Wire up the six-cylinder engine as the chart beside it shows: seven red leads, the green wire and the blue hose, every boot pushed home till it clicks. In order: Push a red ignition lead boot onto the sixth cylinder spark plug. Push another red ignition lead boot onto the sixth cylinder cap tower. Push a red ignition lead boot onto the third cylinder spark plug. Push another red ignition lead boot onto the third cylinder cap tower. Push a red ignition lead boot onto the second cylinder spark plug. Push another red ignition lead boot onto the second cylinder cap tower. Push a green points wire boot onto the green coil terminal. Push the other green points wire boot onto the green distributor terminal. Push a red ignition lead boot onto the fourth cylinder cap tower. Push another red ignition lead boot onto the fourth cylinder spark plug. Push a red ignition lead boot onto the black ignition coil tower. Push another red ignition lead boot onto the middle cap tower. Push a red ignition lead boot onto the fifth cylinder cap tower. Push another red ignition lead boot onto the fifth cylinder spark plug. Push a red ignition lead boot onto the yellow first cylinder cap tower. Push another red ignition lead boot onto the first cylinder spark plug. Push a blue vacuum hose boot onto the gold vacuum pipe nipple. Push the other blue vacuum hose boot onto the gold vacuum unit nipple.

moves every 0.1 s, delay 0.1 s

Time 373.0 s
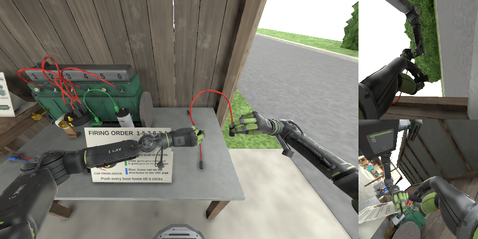C541 R553586330408536515461414466014t515532624i524561625m506561625r490543556l478542551e620585262 L518599341560531574421535549013t516468624i525441626m506440625r490457556l478458551e402587293 E500541

R487515509518502492500 L466466495
R487511509517502492500 L467469495501500501500
R487508510517502492500 L468471496501500502500i496518493e476479484
R487505510517502492500 L470474497501501503500e479483483
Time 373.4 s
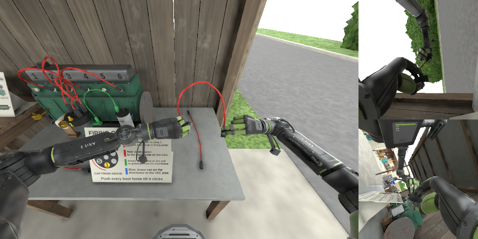C541 R548593335413540527451431447014t515532624i524561625m506561625r490543556l478542551e618587266 L504585339560530574421535550013t516468624i525441626m506440625r490457556l478458551e389578286 E500541

R487501511518502492500 L470477498501501504500e481483483
R488497512517502493500 L472481498501501506500e485481486
R488493512517502493500 L474484499501501507500e486481487
R488488512517502493500 L477487500501501508500e490482490
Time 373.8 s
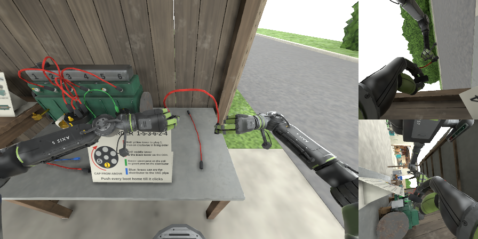C541 R543594341418541540443452433014t515532624i524561625m506561625r490543556l478542551e616587270 L492576338559533574419528552013t515468624i526441626m506440625r490457556l478458551e381570279 E500541

R489484513518502492500m500490496 L479491501501501510500e492483492
R490480513517502492500 L482496502502501511500
R490477512517502493500t502523491i498487496m500489495 L485500503501501511500i495518492m500512495
R492476511516501494500t503526490i497486495m500487494 L489503503501501508500
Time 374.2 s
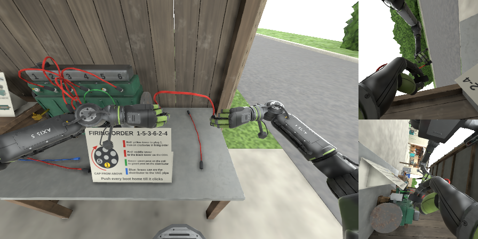C541 R539587348424538553437479425014t515532624i524561625m506561625r490543556l478542551e615584274 L483574339555540574417515553013t515468624i526441626m506440625r490457556l478458551e377563275 E500541

R494477509515501494500t503529488i497485494m499486493 L492505502
R496481506512501495500t504529488 L495506501500500501500
R497486503508501497500 L497504501
R498492501i498486495m500486494
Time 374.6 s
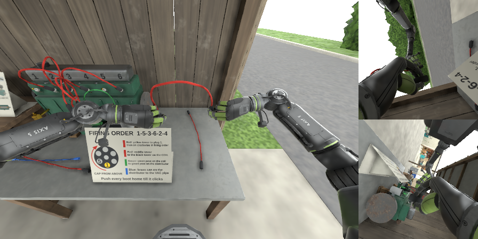C541 R537578352428533561435499424013t514532624i523560625m506561625r490543556l478542551e614580278 L480576341553542574416510554013t515468625i525441626m507440625r490457556l478458551e376561274 E500541

hold
R500499499500500500500t503522492i499489496m500490496
Rt503521493i498490497
hold
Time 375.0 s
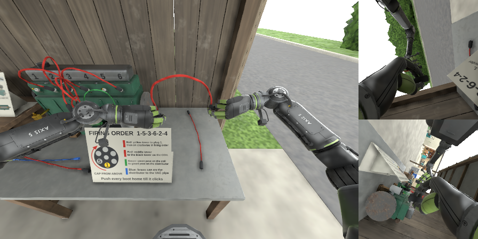C541 R536577353428532562435501424014t514532624i524560625m507561625r490543556l478542551e614579279 L480576341553543573416511554013t515468625i525441626m507440625r490457556l478458551e376562274 E500541

R500499499
R501499499
hold
R501500499
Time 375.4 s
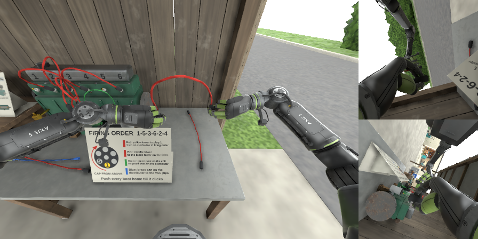C541 R536577353428532562435501424014t514532624i523560625m506561625r490543556l478542551e614579279 L480576341553543573416511554013t515468625i525441626m507440625r490457556l478458551e376562274 E500541

hold
R500499499
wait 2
B500504500
Rt504521493i499490496 B501511500
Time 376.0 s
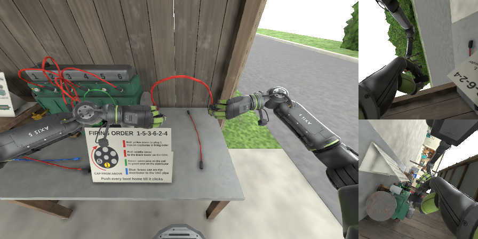C541 R537577353428532562435501424014t514532624i523560625m506561625r490543556l478542551e614579278 L480576341553543573416511554013t515468625i525441626m507440625r490457556l478458551e376562274 E500541

B502519500
B502526500
B502533500
B503539501
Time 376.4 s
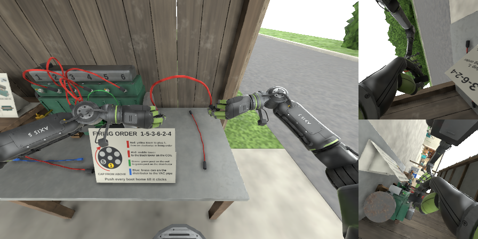C541 R536577353428532562435501424014t515532624i524560625m506561625r490543556l478542551e612579279 L479576341553543573416510554013t515468625i525441626m507440625r490457556l478458551e375562274 E500541

Lt505470488m499511495 B504545501
B504551500
R499499500 B504555500
B504558501
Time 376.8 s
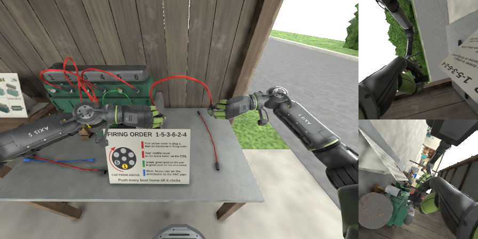C541 R536577353428532562435501424014t515532624i524560625m506561625r490543556l478541551e613579279 L479576341553543574416510554013t516468625i525441626m507440625r490457556l478458551e375562274 E500541

B505562501
B505564500
Rt504522492 B505565500
B505566501
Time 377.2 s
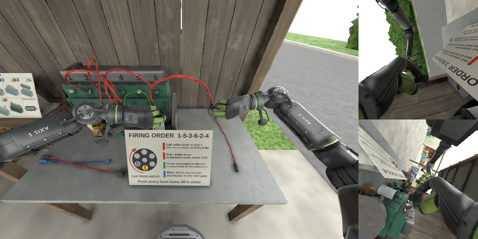C541 R536577353428532562435501424014t515532624i524560625m506561625r490543556l478542551e613579279 L480576341553543574416510554013t516468625i525441626m507440625r490457556l478458551e376562274 E500541

B505566501
B505565500
B505564500
B505562501
